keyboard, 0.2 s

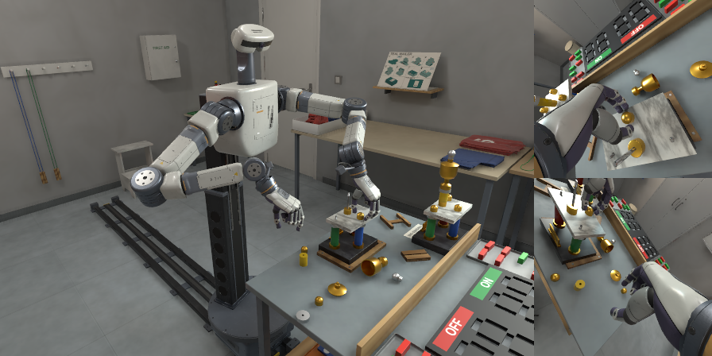R 52 573 966, 0 100 0, 96 0 -29, 32, tips 15 14 125, 15 79 126, 7 44 74, -10 40 66, -21 39 59. L 320 603 1092, -17 98 13, -76 -21 62, 32, tips 16 -23 124, 24 -71 125, 6 -70 125, -10 -40 66, -21 -39 60. Base. Camera 775, -1 38 92, 100 3 0

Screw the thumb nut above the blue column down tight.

L> d1 w1 q23 x1
